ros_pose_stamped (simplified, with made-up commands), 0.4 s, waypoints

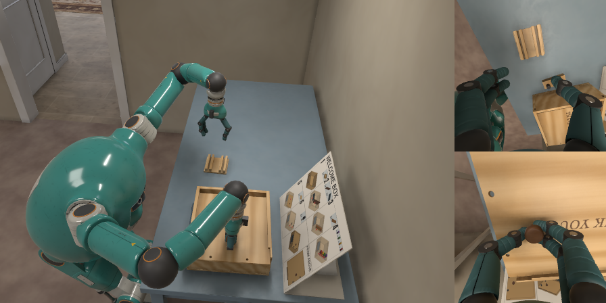R 504 -136 110, -2 3 -100, -5 100 3, 2, tips 0 -9 142, 12 13 145, -12 8 144. L 379 303 209, -1 1 -100, 97 -26 -1, 69, tips 0 44 146, 12 -42 147, -12 -42 147. Base. Camera 555 -870 1090, -8 77 -63, 99 13 4
right_pose: {position: {x: 0.5037, y: -0.1357, z: 0.1098}, orientation: {x: 0.028, y: -0.999, z: -0.014, w: 0.012}}
right_gripper: {position: 0.0025}
right_thumb: {thumb_x: 0.0000, thumb_y: -0.0093, thumb_z: 0.1421}
right_index: {index_x: 0.0115, index_y: 0.0126, index_z: 0.1445}
right_middle: {middle_x: -0.0115, middle_y: 0.0079, middle_z: 0.1439}
left_pose: {position: {x: 0.3789, y: 0.3029, z: 0.2086}, orientation: {x: -0.793, y: -0.609, z: 0.002, w: 0.006}}
left_gripper: {position: 0.0690}
left_thumb: {thumb_x: 0.0000, thumb_y: 0.0436, thumb_z: 0.1457}
left_index: {index_x: 0.0115, index_y: -0.0424, index_z: 0.1467}
left_middle: {middle_x: -0.0115, middle_y: -0.0425, middle_z: 0.1468}
base: {forward: 0.0000, left: 0.0000, turn_left: 0.000}

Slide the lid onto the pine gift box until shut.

right_pose: {position: {x: 0.5030, y: -0.1264, z: 0.1088}, orientation: {x: 0.028, y: -0.999, z: -0.017, w: 0.013}}
right_gripper: {position: 0.0000}
right_thumb: {thumb_x: 0.0000, thumb_y: 0.0068, thumb_z: 0.1340}
right_index: {index_x: 0.0115, index_y: -0.0084, index_z: 0.1346}
right_middle: {middle_x: -0.0115, middle_y: -0.0012, middle_z: 0.1399}
left_pose: {position: {x: 0.3789, y: 0.3033, z: 0.2084}, orientation: {x: -0.793, y: -0.609, z: 0.002, w: 0.006}}
left_gripper: {position: 0.0693}
left_thumb: {thumb_x: 0.0000, thumb_y: 0.0439, thumb_z: 0.1457}
left_index: {index_x: 0.0115, index_y: -0.0425, index_z: 0.1468}
